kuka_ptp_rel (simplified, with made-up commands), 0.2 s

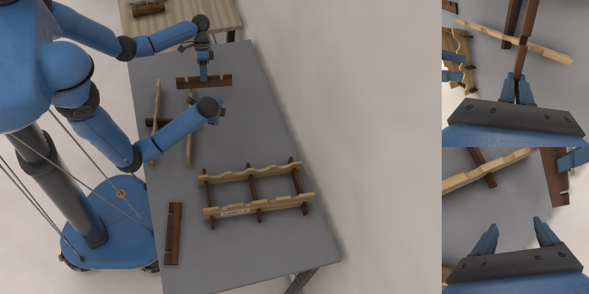R joints -1 6 106 24 -86 49, 548 -114 172, 39 42 -82, 57 59 57, 74. L joints -4 34 64 30 -107 -13, 590 77 168, -19 -46 -87, 34 80 -50, 11. Torso joints 816. Base. Camera 76 -939 1383, 28 47 -84, 87 -49 2

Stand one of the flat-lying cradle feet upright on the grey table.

R: PTP_REL {A1 0.76, A2 -1.74, A3 1.95, A4 -5.25, A5 -1.90, A6 5.04}
R: GRIP(74.6)
L: PTP_REL {A1 1.11, A2 -0.60, A3 4.00, A4 -7.13, A5 -0.52, A6 1.56}
L: GRIP(0.0)
